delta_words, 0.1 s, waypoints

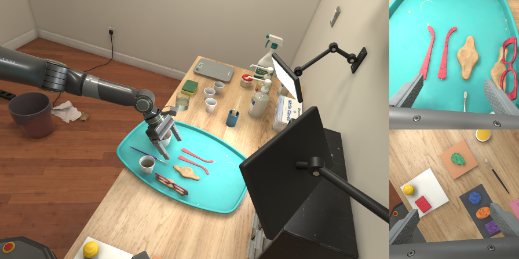R -70 557 103, 11 96 24, 72 9 -69, 110. L 20 735 637, 54 81 -23, -39 0 -92, 94. Camera 814, 10 70 71, 99 -14 0

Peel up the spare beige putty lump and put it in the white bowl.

R left 1 away 1 tipaway 0 L right 10 down 2 near 20 ccw 1 close 4
